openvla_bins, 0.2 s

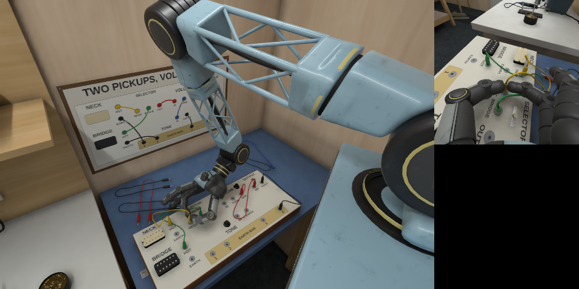R -95 246 773, -57 80 -20, -77 -43 48, 3, tips 0 -15 159, 30 94 176, 0 11 160, -30 94 176. Base. Camera 724, 2 -81 -59

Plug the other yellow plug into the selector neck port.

128 132 131 129 127 129 0 128 129 128 128 128 128 128 127 127 128 128 128 128 128 128
